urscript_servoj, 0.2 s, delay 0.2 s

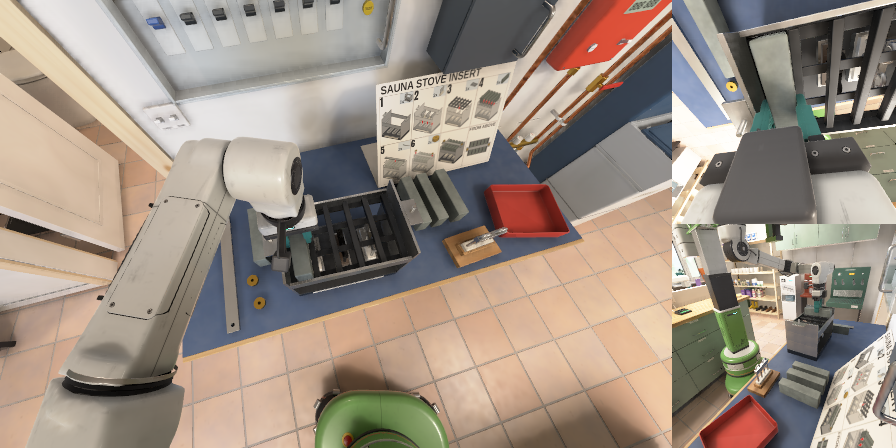R joints -94 72 93 101 -71 -91 -22, 668 284 202, 0 0 -100, 25 -97 0, 34. Torso joints 531. Camera 502 197 649, 41 1 -91, 3 -100 0
servoj([-1.6341, 1.2510, 1.6188, 1.7550, -1.2446, -1.5862, -0.3832])
rq_move(163)
set_torso([0.531])

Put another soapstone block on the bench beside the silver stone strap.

servoj([-1.6298, 1.3128, 1.5685, 1.7897, -1.3142, -1.6321, -0.4091])
rq_move(196)
set_torso([0.532])
